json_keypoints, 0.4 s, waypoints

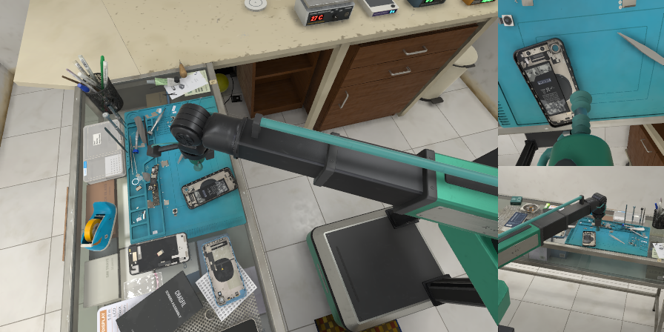R 723 -391 64, 11 -2 -99, 14 -99 4, 40. Camera 669 -93 650, -12 -41 -90, -97 26 1
{"arm": {"points": [710.2, -388.7, 183.4, 718.7, -361.5, 63.0, 727.4, -420.8, 65.2]}}

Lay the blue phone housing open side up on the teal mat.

{"arm": {"points": [681.4, -222.6, 181.0, 696.3, -199.9, 60.3, 719.1, -254.9, 67.7]}}
